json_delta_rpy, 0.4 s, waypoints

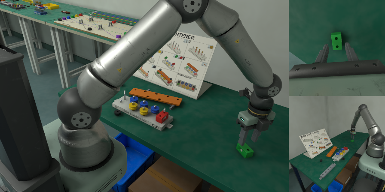R 456 -360 64, 0 0 -100, 85 -53 0, 44. Base. Camera -244 -451 627, 66 53 -54, 63 -77 1

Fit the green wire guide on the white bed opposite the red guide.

{"arm": {"position": {"x": 0.5, "y": -0.2, "z": -41.4}, "rotation": {"roll": -0.1, "pitch": -0.1, "yaw": -0.1}}}
